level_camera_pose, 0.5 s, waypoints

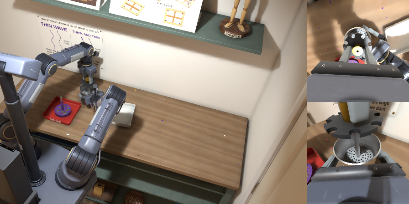R -271 1476 1483, -42 40 81, 89 0 46, 107. L -274 1368 1484, 0 100 0, 78 0 -63, 42. Base. Camera 1520, 6 72 70, 100 -8 0
R432869621458540581589500546107 L432842621500600500578500437042 B500500500

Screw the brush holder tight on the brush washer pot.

R432869621458541581589500546097 L432842621500600500577500437000
